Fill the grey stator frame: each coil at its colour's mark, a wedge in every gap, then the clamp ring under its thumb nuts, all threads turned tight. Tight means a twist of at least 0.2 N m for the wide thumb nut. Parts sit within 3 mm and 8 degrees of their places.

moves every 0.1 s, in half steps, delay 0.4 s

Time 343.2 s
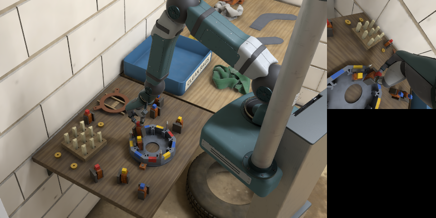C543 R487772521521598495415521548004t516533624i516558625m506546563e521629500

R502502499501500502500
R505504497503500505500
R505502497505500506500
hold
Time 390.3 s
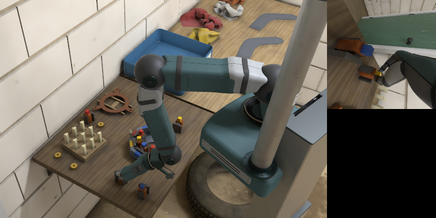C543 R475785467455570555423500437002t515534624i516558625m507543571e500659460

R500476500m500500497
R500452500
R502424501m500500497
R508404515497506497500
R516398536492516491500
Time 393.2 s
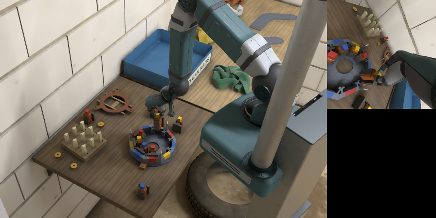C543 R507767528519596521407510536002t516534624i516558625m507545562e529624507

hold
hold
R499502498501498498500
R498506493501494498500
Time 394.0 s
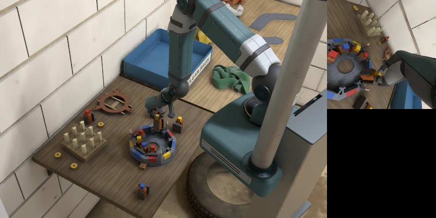C543 R507769528519596522407511535002t516534624i516558625m507545562e528626507

hold
hold
hold
hold
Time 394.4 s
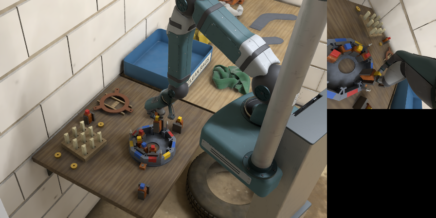C543 R506769528519596522406511534002t516534624i516558625m507545562e528627507

R500500500
R501502498
R499502498
R500500500
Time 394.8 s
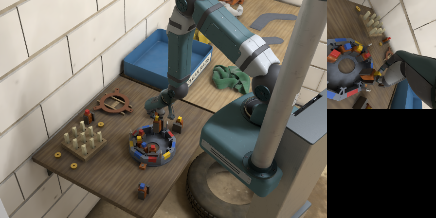C543 R506770528519596522406511533002t516534624i516558625m507545562e528627507

R499500502
R501502504
R501502504
R500500506
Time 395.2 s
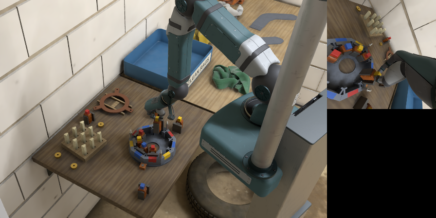C543 R506770527519596522406511533002t516534624i516558625m507545562e527628507

R498500506
R499502504
R499504502500500500500
R501504498
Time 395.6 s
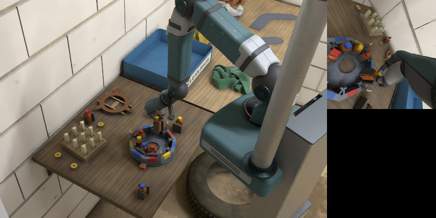C543 R506771528519595522406511534002t516534624i516558625m507545562e527628507

R502506494501500502500
R502506492503500503500
Rt502513496
hold
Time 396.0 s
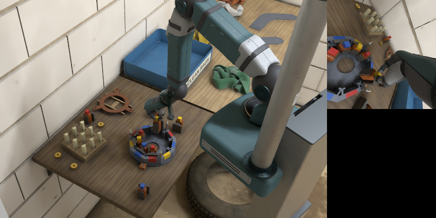C543 R506772529520595523407511534002t516534624i516558625m507545562e527629508

hold
R502504492503498503500
R505510485505498506500
R507516483506498508500
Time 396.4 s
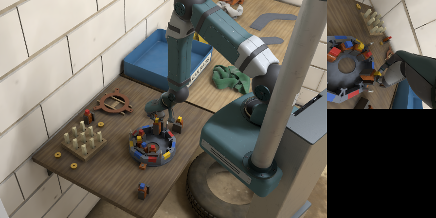C543 R506773528518595524406509534002t516534624i516558625m507545562e527631508

R505520489508498509500
R505524491508498509500
R502526494506500508500t501509497i501491497
R501524496505500506500t500503499i500497499
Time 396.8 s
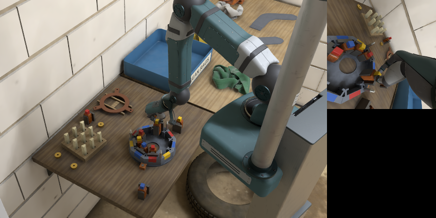C543 R507774527516595526406507533002t516534624i516558625m507545562e526633508

R501516498503500503500t500499500i500501500
R502506499501500502500t500497500i500503500
Rt500495500i500505500
R501502498t500494500i500506500m500499505
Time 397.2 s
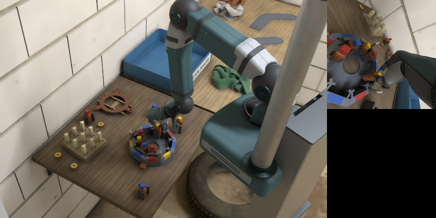C543 R507780525510595531405500533002t516534624i516558625m507545562e524641509

Rt499497500i499505500m500499504
R500496500t499497500i499504500m499499509
R495474503
R484452506
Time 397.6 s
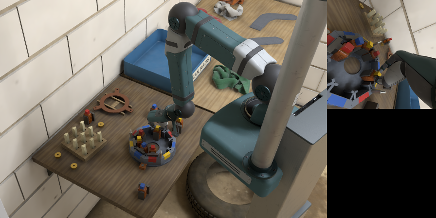C543 R508782525508594532406497533007t516531624i516562626m507545562e523644510

R449448516495500503500m500500502
R413460526491502503500m500500502
R383478536488504505500
R369492540486504504500m500501502
